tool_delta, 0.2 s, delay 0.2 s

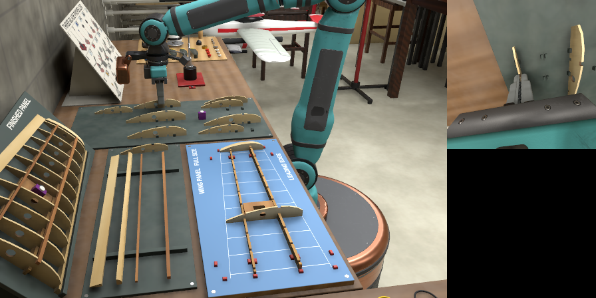R -201 518 1254, 0 100 0, 15 0 -99, 2. Camera 538, 0 49 87, 100 0 0

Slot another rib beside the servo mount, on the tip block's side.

R501504456500500500498
